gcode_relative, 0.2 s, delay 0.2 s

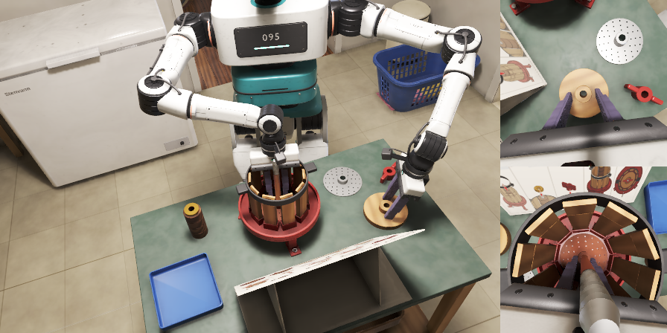R 464 -8 101, 20 1 -98, 6 -100 0, 30. L 467 312 33, -3 -24 -97, -99 12 0, 57. Base. Camera 1183 17 1035, -67 -9 -74, -1 99 -11

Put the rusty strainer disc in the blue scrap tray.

T1 G91 G1 X0.0 Y0.0 Z0.0 A0.0 B0.0 C0.0 S21.1
T2 G91 G1 X-2.4 Y-1.9 Z17.6 A0.2 B0.1 C-0.1 S57.8
